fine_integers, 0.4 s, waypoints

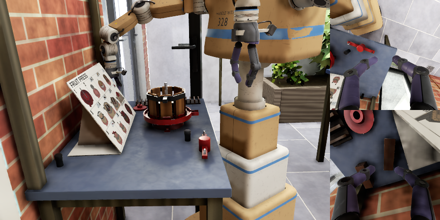R 408 -528 83, 0 0 -100, 84 54 0, 42, tips 0 -30 146, 0 29 146. L 310 245 275, 0 0 -100, 24 97 0, 31, tips 0 24 146, 0 -24 146. Base. Camera 852 748 441, -47 -82 -32, -85 52 -5
40825,-52846,8276,15131,27528,-3,4152,0,-2955,14589,0,2857,14649,30974,24485,27520,-3736,-31160,16,3117,0,2422,14627,0,-2354,14636,0,0,0

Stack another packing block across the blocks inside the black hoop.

41913,-52447,8319,14752,27385,-205,4137,0,-2962,14586,0,2867,14643,30987,24493,27516,-3735,-31163,38,3158,0,2445,14633,0,-2385,14644,-4,-4,-3
